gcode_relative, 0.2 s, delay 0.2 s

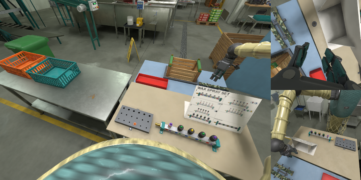R 868 -554 243, -8 3 -100, -66 75 8, 52. Base. Camera 128 11 801, 66 10 -74, 15 -99 0

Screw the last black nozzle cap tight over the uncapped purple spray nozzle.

G91 G1 X-14.6 Y-22.2 Z-39.5 A1.0 B0.1 C6.7 S52.1
